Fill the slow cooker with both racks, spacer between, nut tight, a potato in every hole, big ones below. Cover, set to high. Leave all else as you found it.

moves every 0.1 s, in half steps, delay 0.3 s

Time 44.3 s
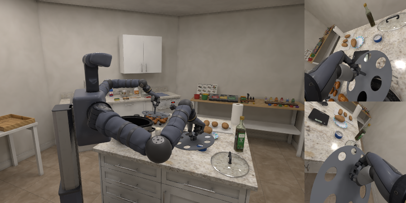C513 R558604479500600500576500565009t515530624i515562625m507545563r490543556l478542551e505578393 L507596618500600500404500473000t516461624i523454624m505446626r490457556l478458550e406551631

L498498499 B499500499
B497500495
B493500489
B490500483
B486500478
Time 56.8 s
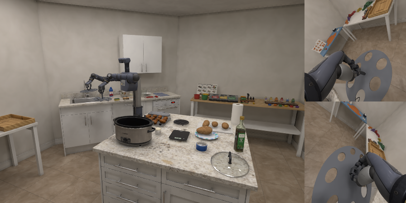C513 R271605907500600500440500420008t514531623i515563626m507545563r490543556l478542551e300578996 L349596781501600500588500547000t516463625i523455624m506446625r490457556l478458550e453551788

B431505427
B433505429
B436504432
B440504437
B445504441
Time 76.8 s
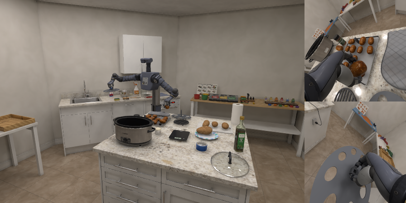C513 R351604904500600500453500412009t515530624i515562626m507545563r490543556l478542551e369578999 L549642786500600500590500544043t515482624i523424626m506425625r490458556l478459551e582617868

L563544523501446498500
L546572517500458500500
L526588511500472500500
L511584504501484498500
L504568500500492500500
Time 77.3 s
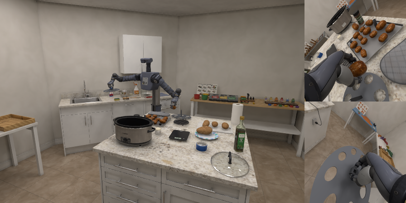C513 R351604904500600500453500412009t515530624i515562626m507545563r490543556l478542551e369578999 L570646794500600500554500584043t515482624i523424626m506425625r490458556l478459551e580624887

L502552501
L502538501t501487498i500507499m500506499r500499500
L501520503t500496500i500502500m500502500r500499500
Lt500501500i500499500m500499500r500501500
L500498500t500502500i500498500m500498500r500501500
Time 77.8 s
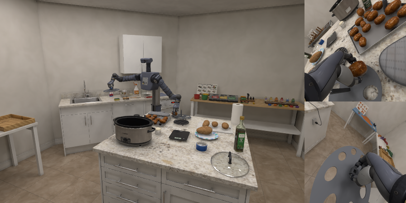C513 R351604904500600500453500412009t515530624i515562626m507545563r490543556l478542551e369578999 L573666795500600500540500591043t515482624i523424626m506425625r490458556l478459551e574630893

Lt500503500i500497500m500497500
Lt500504500i500496500m500496500
Li500496500m500496500r500500503l500500503
Li500498500r500501504l500501503
L502496501r500501507l501502506
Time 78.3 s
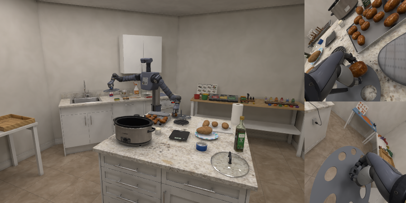C513 R351604904500600500453500412009t515530624i515562626m507545563r490543556l478542551e369578999 L573669795500600500541500591049t515485625i524421626m507422626r490458556l478459551e573631893

L500480500l500501504
L499460497r500501504l500500503
L495436493500498500500r500500502l500500502
L491416488500496500500r500500502l501501502
L484408477
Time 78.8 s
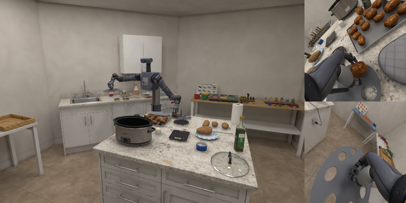C513 R351604904500600500453500412009t515530624i515562626m507545563r490543556l478542551e369578999 L573667795500600500541500591055t515488625i524418626m507418626r490459563l479461556e574630893

L472416465500496500500l500500501
L458440445500494500500l500500501
L447466428500494500500t500501500i500499500m500499500
L440486419500494500500
L437496417500494500500
